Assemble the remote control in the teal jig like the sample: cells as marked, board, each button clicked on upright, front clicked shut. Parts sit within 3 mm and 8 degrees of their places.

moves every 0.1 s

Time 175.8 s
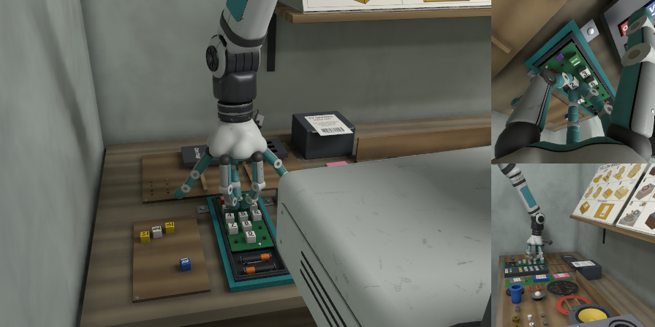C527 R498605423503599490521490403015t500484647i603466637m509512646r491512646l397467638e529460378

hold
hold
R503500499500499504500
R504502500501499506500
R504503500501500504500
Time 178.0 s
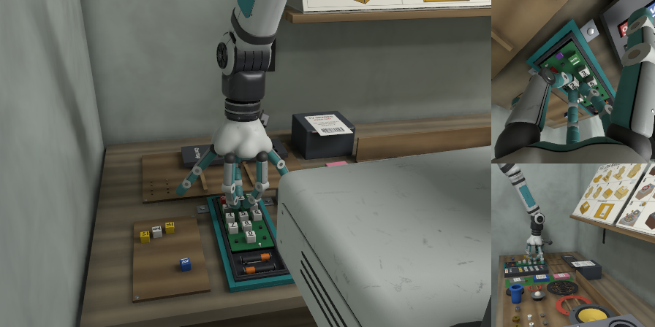C527 R498604423497600491522491403018t500484646i603466637m510514647r490514647l398467638e531458378

hold
hold
hold
R501500500498501500500t500503500i509497492m498497500r502498500l490496491
R501502501496502499500t500504500m497496500r503496500
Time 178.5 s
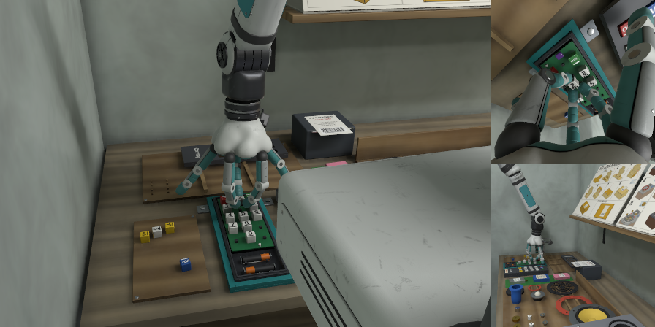C527 R498604423497599489521490403017t500484646i605466635m510514647r490514647l396466637e531459378

R501504501497502499500t500504500m497496500r503496500l491497492
R501504500t500501499i503499498m499498499r501498499
R501502499t500503498i499500501m499498498r501498498l498500498
R501502499i496501504m500498498l501500500
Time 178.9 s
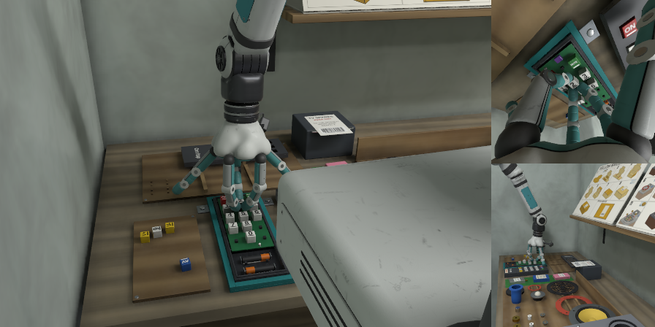C527 R498606423498599487519487403014t500484647i613463629m508512647r491512647l390464632e530461380

R501502499i494502505m500499499l501500501
R501502500i494502505
hold
Ri497501503m500498499r500498499l499500499
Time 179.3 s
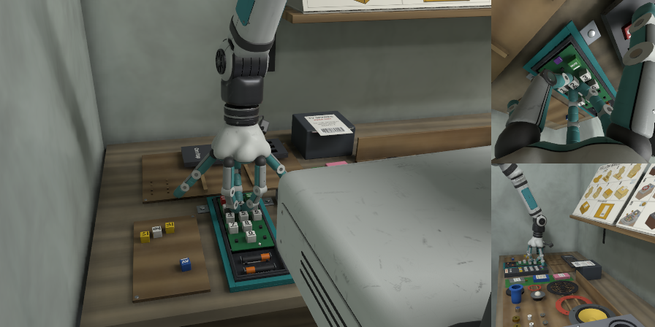C527 R498607423498599487519487403015t500485647i606465634m509513647r491513647l392465634e530462380

hold
hold
Ri501500499l502501501
hold
Rl504501503
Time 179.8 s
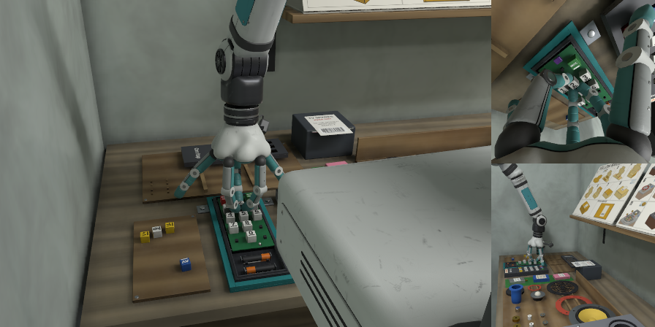C527 R498607423498599487519488403015t500485647i606466636m509513647r491513647l394466635e530462380

hold
hold
Rt500501499i501500500m500499499r500499499l500501500
Rt500500501m499500500r500499500l499500499
Rt500499500m500501500r500501500
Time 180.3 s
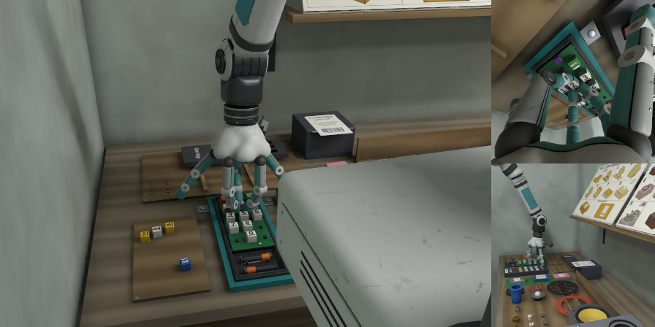C527 R498607423498599487519488403015t500484647i606465635m509513646r490513647l396467636e530462380

Ri502499499m501501500r499501500
Rt500499499i503499497r499501500
Rt500498500i498501502m502501500r499501500
Rt500498500i498501502m502502500r499502500
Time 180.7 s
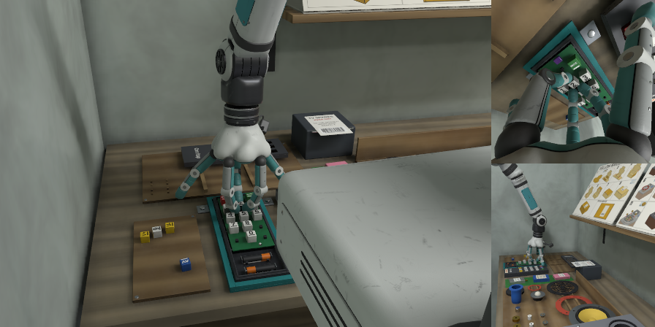C527 R498607423498599487519487403018t500483647i607465635m510514646r490514647l395466636e530462380

Rt500498500
R501499499i499500501
R501497499
R501494498
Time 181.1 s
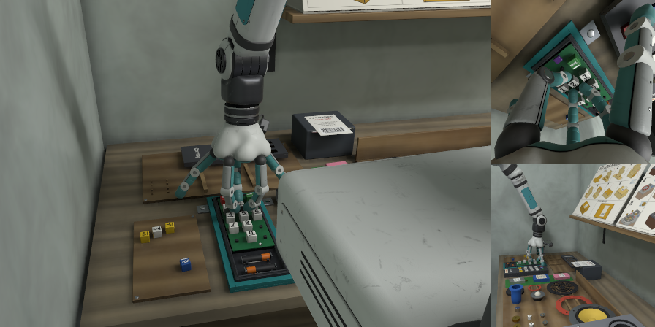C527 R498606423498599487519487403022t500481647i606465636m511515646r489515647l395466636e530462380

R501491499i501500500l499499499
R501491499i503499498l496499497
Ri505499496l494498496
Ri505499495l494498495
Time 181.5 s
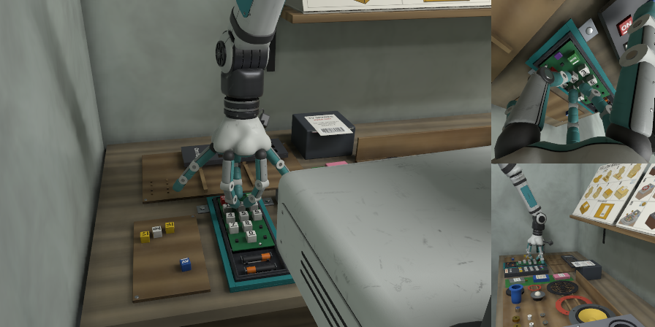C527 R498604423498599487519487403022t500481647i609465633m511516646r489516647l390465632e531460379

Ri504499496
Ri503499497l498499498
hold
hold
R503498491502500498500l499500499
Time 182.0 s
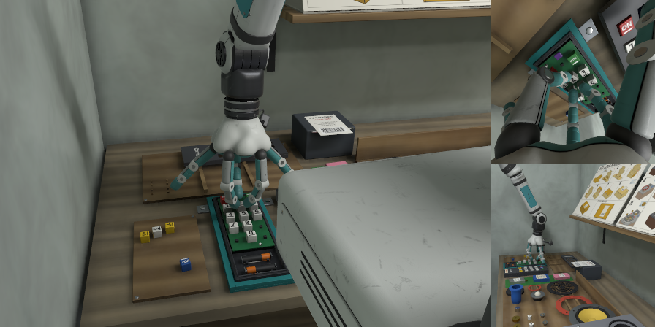C527 R498604423498599487519487403022t500481647i612464630m511516646r489516647l388463630e531460379

R505497485505500496500
R503499488
R502502496501501499500
R500503500500507500500
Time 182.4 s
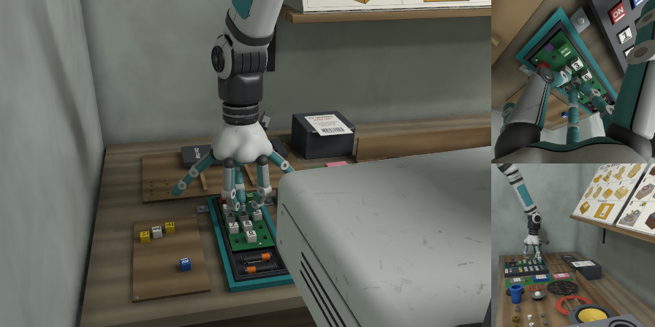C527 R500604419502600491518491402022t500482646i612464629m511516646r489516647l387464629e530457376

R499502500500512500500
R500504499500509500500t500498501
R501506498
R501505498t500495502
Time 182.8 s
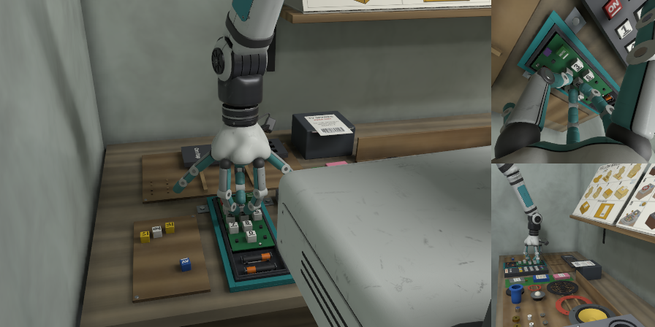C527 R499605419501600492507492401019t500485644i612464629m511516646r489516647l387464629e529458377

Rt500494503
R501504498t500494504
Rt500493504
R501503498t500490504m501501500r499501500
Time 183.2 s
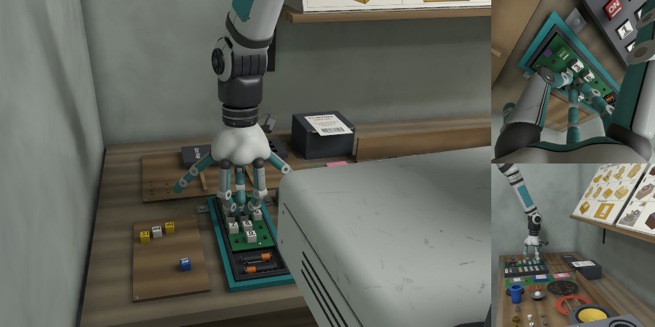C527 R499605419501600492507492401020t500485645i612464629m511516646r489516647l387464629e529458377

R501499498t500489504r498502500
R501493498499501500500t500488505m501501500r499501500
R497490498499506501500t500490504
R492489496500512501500t500498501
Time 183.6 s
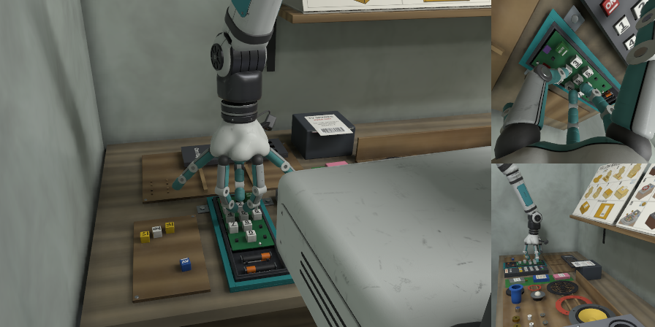C527 R499603419500600491505491400029t500474649i612464629m512517646r488517647l387464629e530456375

R486492494501523500500t500505498
R481495493501534500500
R481498493501539500500t500504498
R483498494502540500500t500502499
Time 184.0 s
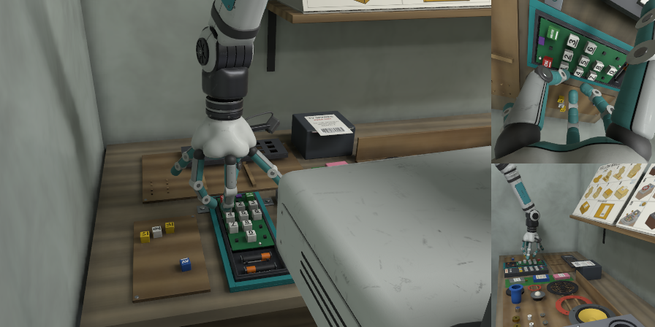C527 R490601416497600494458493410026t500478647i612464629m512517646r488517647l387464629e527455372

R485498494502540500500
R486499494501540500500
R487499494501540500500
R486499495501540499500
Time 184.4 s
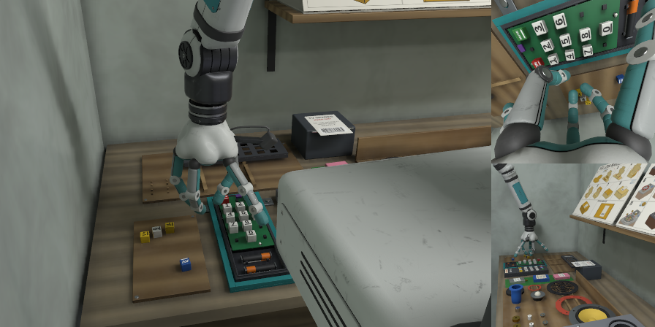C527 R483601414495600499413495451026t500479647i612464629m512517646r488517647l387464629e524455369

R486499495501540499500
R486499495501539499500
R486499495501540499500
R485500494501540499500
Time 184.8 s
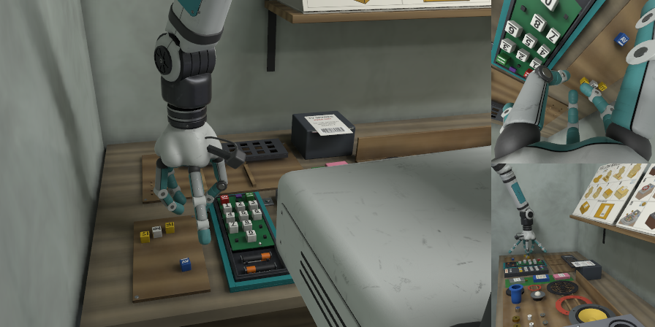C527 R477601412497600503401497510026t500479647i612464629m512517646r488517647l387464629e520455367

R484500494500540499500
R484500494500540499500
R481501494500539499500
R481504493499537499500
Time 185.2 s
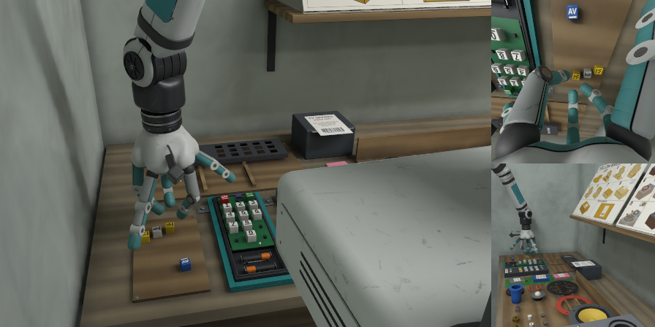C527 R469601409502600504424499565026t500479647i612464629m512517646r488517647l387464629e515458365

R487507495500525499500
R494509497500512499500
R498505499500505500500
hold
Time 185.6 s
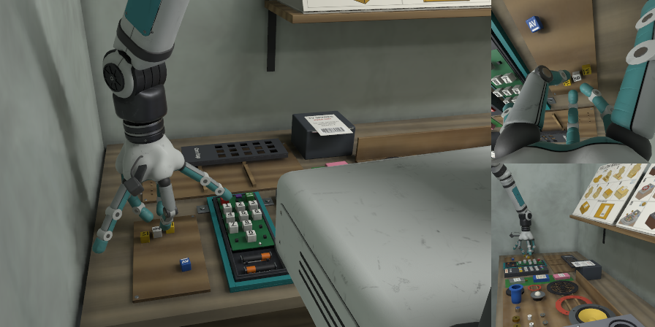C527 R464605408504600502442501582026t500479647i612464629m512517646r488517647l387464629e511462365

hold
R501499499
hold
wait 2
R499504499500498500500
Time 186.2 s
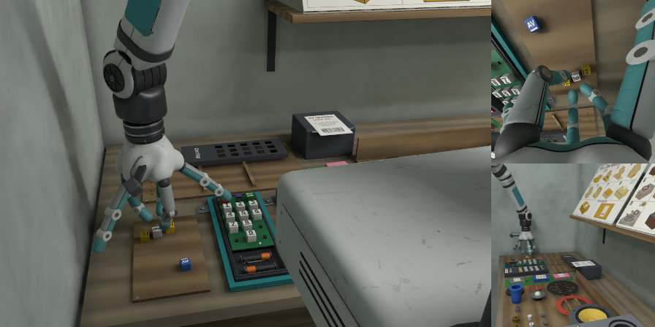C527 R464605408504600503443500582026t500479647i612464629m512517646r488517647l387464629e511462365

R496510499500497500500
R497512499
R500511498
R501505499
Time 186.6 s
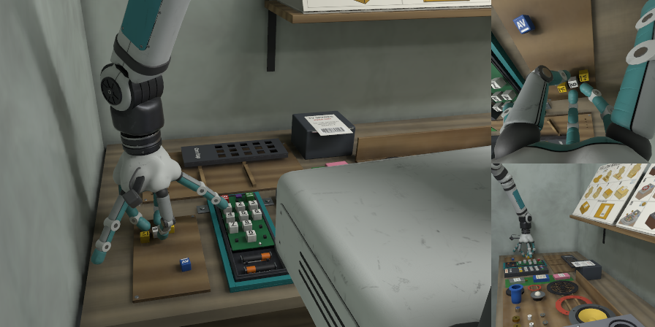C527 R463610408504600502441500580026t500479647i612464629m512517646r488517647l387464629e509466366

hold
hold
hold
Rt500504500m498497500r502497500
Rt500505500m497496500r503496500
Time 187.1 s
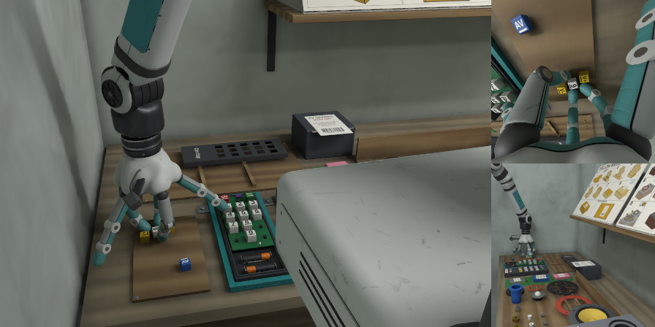C527 R463610408504600503441500580023t500481647i612464629m511516647r489516647l387464629e509466366

Rt500505500r503496500
Rt500505500m497496500r503496500
Rt500505500m497496500r503496500
Rm497496500r503495500
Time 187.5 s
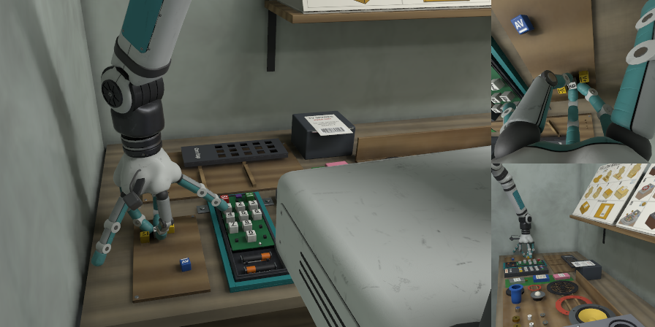C527 R463610408504600503441500580014t500486648i612464629m509512647r491512648l387464629e509466366

Rt500503498m499498498r502498498l501500501
R501500499t500504497i497501503m499498498r502497497l504501503
R501497499i495502505l505501504
R501489499t500503498i494502505l505501504
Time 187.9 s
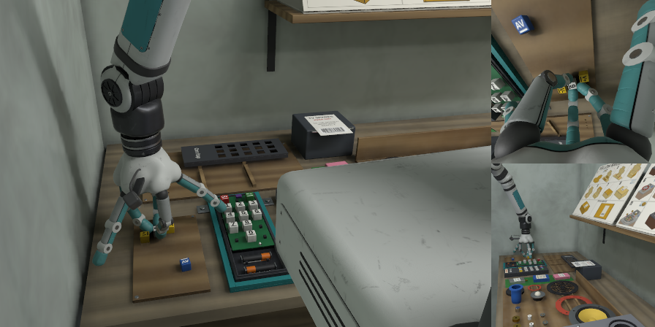C527 R463609408504600503441500580013t500486647i609465632m509512647r491512647l391464632e509466366

R506485494500504501500i497501503
R513486486500512500500l503501503
R516493482500516500500i498500501m498499499l503501503
R515504482500516500500i499500500l503501503
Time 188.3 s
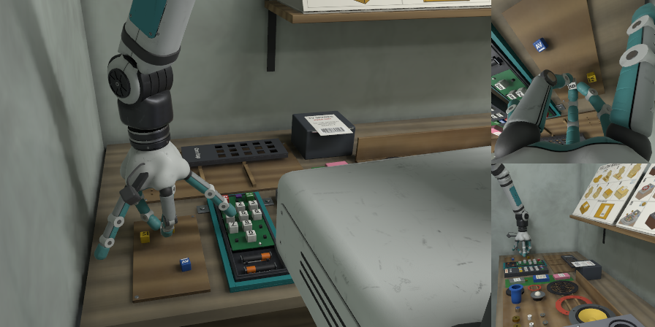C527 R468605402504600502456500590013t500486647i606466635m509512647r491512647l394465635e512460363

R512511487499512500500
R506512494i498501501
R502508499500501500500l499500499
hold
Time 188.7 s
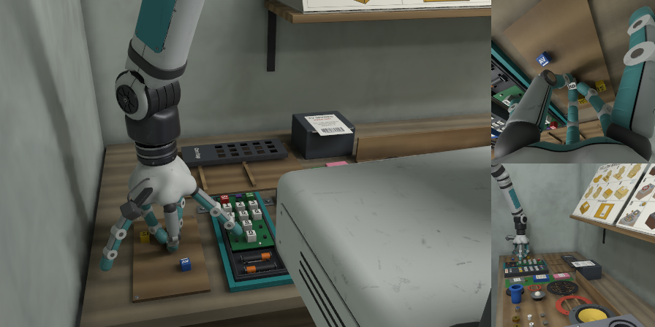C527 R470610400504600501463501593013t500486647i604466636m508512647r491512647l396466636e511462364

hold
Rm499498499l501501501
hold
R501499499t500501499m499499499r501499499l501500501
Rt500501500m499500500r500499500l499499499
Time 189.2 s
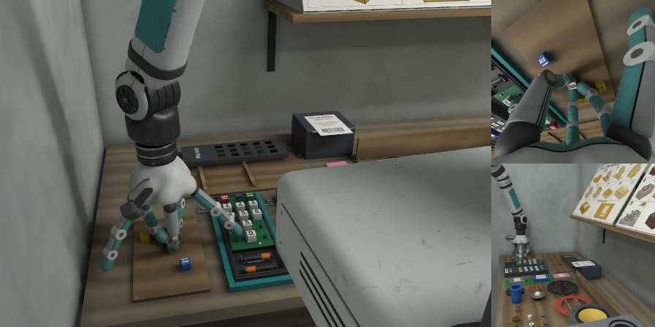C527 R470610400504600501463500593013t500485647i604466636m509512647r491512647l396466636e511462364

Rt500499500m500501500r500501500
Rm501501500r499501500
Rt500499500m501501500
Rt500499500m501502500r499501500
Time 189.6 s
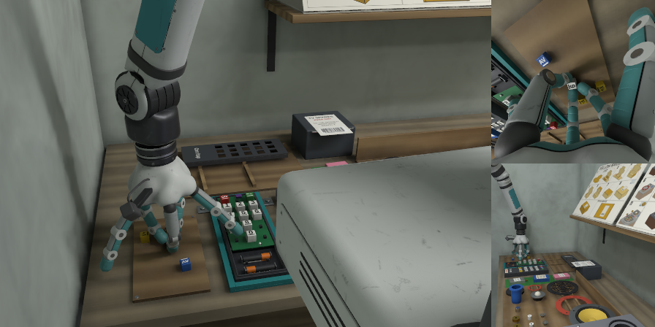C527 R470610400504600501463501593016t500484647i604466636m509513647r490513647l395465635e511462364

Rt500497500m502503500r498503500
Rt500497500i503499498l498500498
Ri506498496r499502500l495499496
Ri506498495l494498495
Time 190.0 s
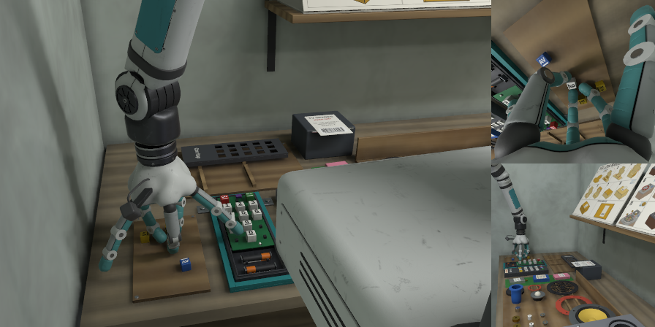C527 R470610400504600501463501593022t500481647i607465634m511515647r488516647l393465634e511462364

R501498499i505498496
R501496499i503499497l497499497
R501492499i503499498
R501487500
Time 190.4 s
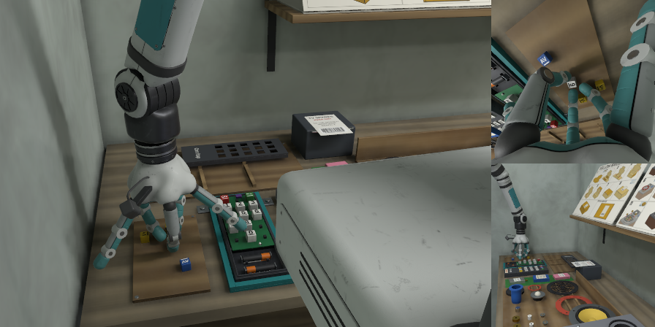C527 R470609399504600501463501593022t500481647i611464631m511516647r489516647l388464630e511461363

R501484500500492500500i502499498
R501486500500478501500
R501489499500467501500
R502491500499463501500
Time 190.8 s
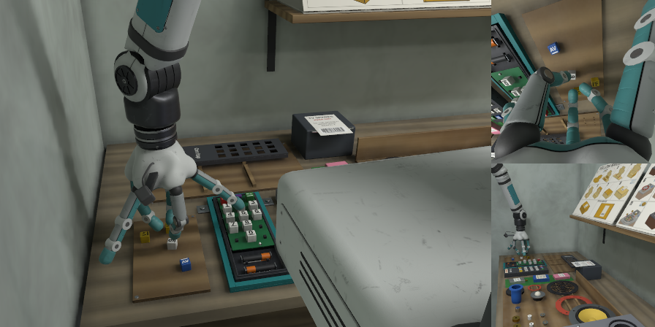C527 R470603400503600502437500578023t500481647i613463629m511516647r489516647l387463629e514457361

R502493500499462501500
R502494501499461501500
R502498501499461501500
R502503501499462501500
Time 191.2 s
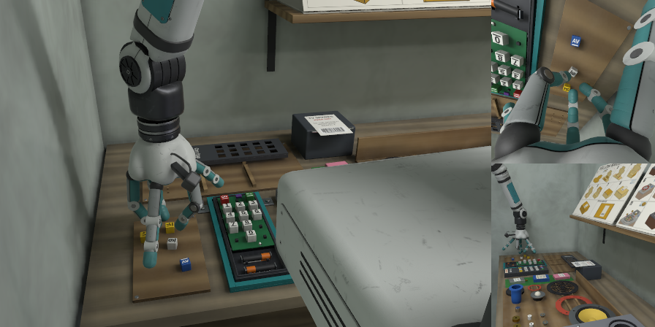C527 R470601400500600501404500529023t500481647i613463629m511516647r489516647l387463629e516455361

R502507501499468500500
R502508500499479500500
R501507499499489500500
R501503499500496500500
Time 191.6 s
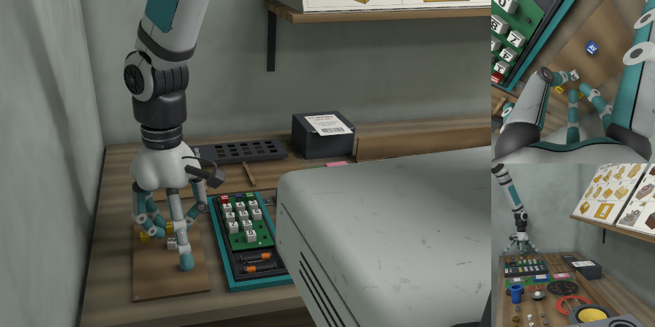C527 R470605400500600499400500495023t500481647i613463629m511516647r489516647l387463629e514458363

hold
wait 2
R501499500
hold
hold
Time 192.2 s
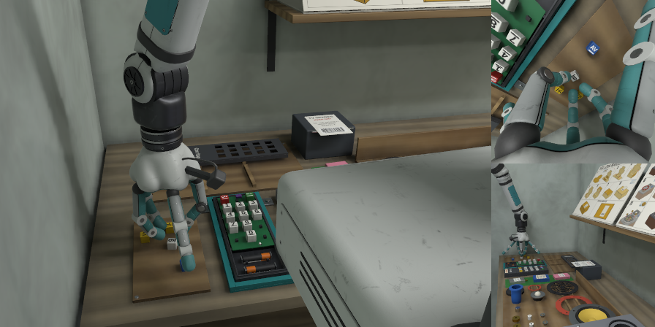C527 R470605401500600500400500494023t500481647i613463629m511516647r489516647l387463629e514458363

hold
R501504498500503501500
R501510497500505501500
R501512498500504500500
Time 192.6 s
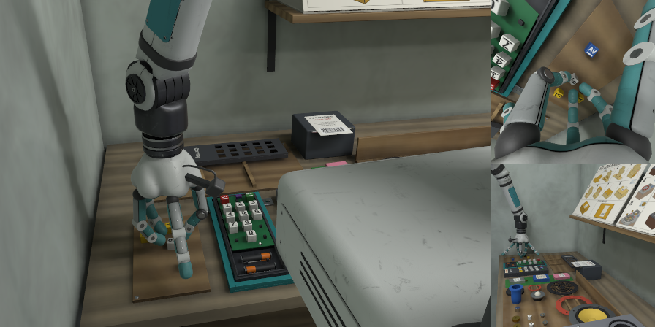C527 R471607400500600500400500498023t500481647i613463629m511516647r489516647l387463629e514459364

R500510499
R501506499
hold
hold
Rt500502500m499498500r501498500
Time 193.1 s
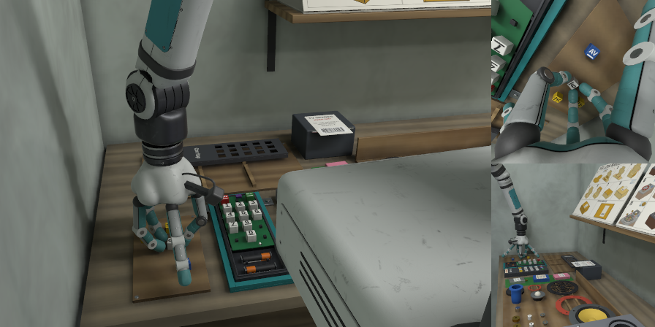C527 R470610400500600500400500499022t500481647i613463629m511516647r489516647l387463629e512461365

Rt500506500m497496500r503495500
Rm497496500
Rt500506500m497495500r504495500
Rt500502499m499498499r502498499
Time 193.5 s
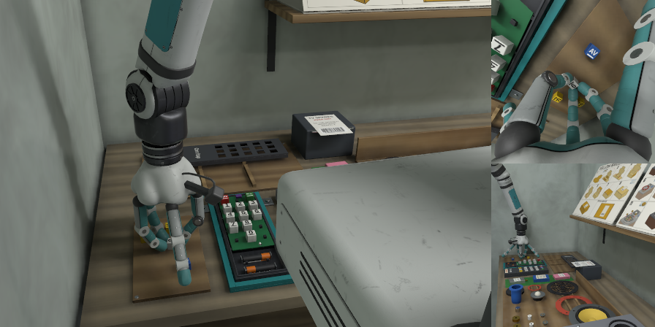C527 R470610400500600500400500499015t500485648i613463629m509513648r491513648l387463629e512461365

Rt500504497i498501502m498497497r502497497l503501503
R501498499i496501503m498497497l504501504
R501491499i496502504m498498498l505502505
R503484500500502500500i496502503m499498499r501498499l505502504
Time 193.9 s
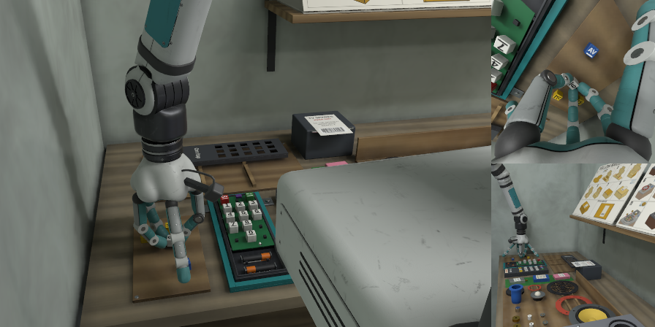C527 R470608400500600500400500500015t500485647i610464632m509513647r491513647l391465633e513460364

R513479502501511501500i495502504l502501501
R524478505501521502500
R532483507500531503500i497501502r502497499l502501502
R536491508500538503500
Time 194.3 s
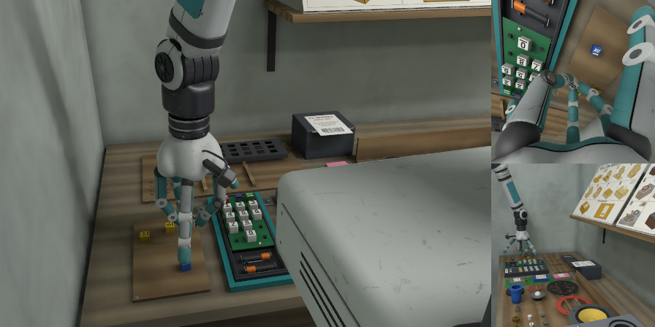C527 R481600403496600501407496537015t500485647i604466636m509513647r491513647l394466635e521452363

R535497508501540502500
R534499508502539502500
R534500508502539502500l499499499
R535501507502539501500
